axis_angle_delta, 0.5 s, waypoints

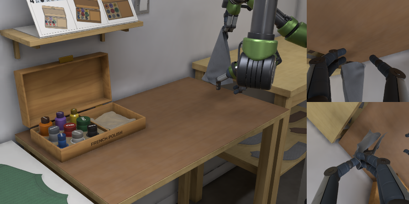R 488 -110 1167, 35 -14 -93, -76 53 -37, 0, tips 0 -4 141, 12 4 143, -12 8 145. L 362 8 960, 56 -21 -80, 54 83 16, 56, tips 0 37 146, 12 -36 146, -12 -36 147. Base. Camera -577 1216 1527, 70 -60 -39, -65 -76 1

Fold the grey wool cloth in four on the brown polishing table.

right position: 0.0 -0.1 0.0; rotation: 0.00 0.01 -1.00 5.5; thumb: 0.0 1.8 -1.1; index: 0.0 -1.3 -0.7; middle: 0.0 -1.8 -1.0
left position: 0.1 -4.5 0.6; rotation: -0.56 -0.50 0.66 21.3; gripper: 5.4; thumb: 0.0 0.0 0.0; index: 0.0 0.0 0.0; middle: 0.0 0.1 0.0
base: 0.0 0.0 0.0
